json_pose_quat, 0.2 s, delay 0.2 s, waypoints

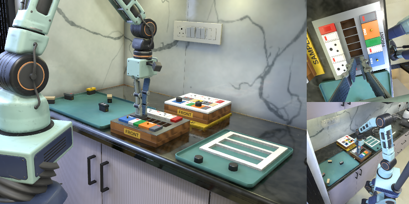R 355 -245 72, -1 1 -100, -89 45 1, 14. Base. Camera -719 -489 421, 94 18 -28, 19 -98 3
{"arm": {"position": [0.355, -0.245, 0.072], "rotation": [0.001, 0.524, -0.852, -0.004], "gripper": 0.014}, "base": [0.000, 0.000, 0.000]}

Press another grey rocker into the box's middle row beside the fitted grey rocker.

{"arm": {"position": [0.356, -0.244, 0.079], "rotation": [0.000, 0.520, -0.854, 0.002]}}
